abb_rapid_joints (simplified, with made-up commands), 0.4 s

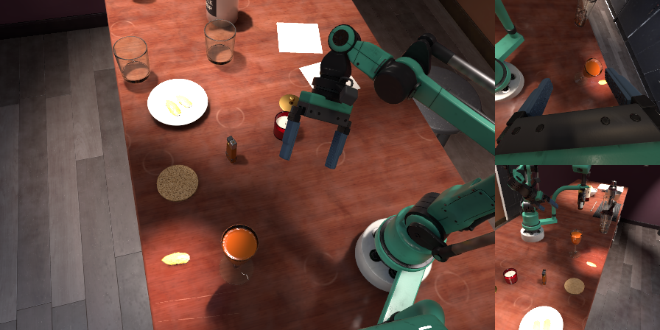R joints 17 -11 90 44 112 37, 221 54 283, -17 73 -66, 75 53 40, 76. Camera 162 415 810, 22 -48 -85, -86 -50 6
MoveAbsJ [16.9,-10.6,89.6,44.2,112.0,37.1], v10, fine, tool0;
g_MoveTo 76.0;

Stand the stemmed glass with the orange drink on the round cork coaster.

MoveAbsJ [12.1,-4.5,104.7,46.1,106.1,50.9], v200, fine, tool0;
